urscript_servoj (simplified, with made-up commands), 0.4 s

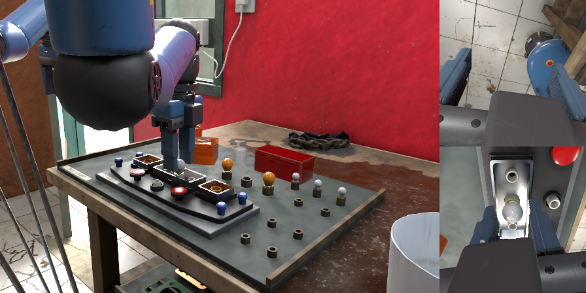R joints -32 -3 105 0 -102 117, 367 -36 76, 0 0 -100, -100 -9 0, 38. L joints 35 8 104 0 -113 -35, 406 444 146, 0 0 -100, 0 -100 0, 94. Torso joints 710. Base. Camera -122 -510 320, 76 58 -30, 61 -79 3
right: servoj([-0.5579, -0.0466, 1.8251, 0.0024, -1.7787, 2.0381])
right: rq_move(151)
left: servoj([0.6110, 0.1483, 1.8190, -0.0003, -1.9671, -0.6110])
left: rq_move(0)
set_torso([0.710])
set_base([0.000, 0.000, 0.0000])

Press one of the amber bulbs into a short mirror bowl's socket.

right: servoj([-0.4972, -0.0276, 1.8997, 0.0031, -1.8734, 1.9781])
left: servoj([0.6098, 0.1480, 1.8179, -0.0008, -1.9661, -0.6100])
set_base([0.000, 0.000, 0.0001])
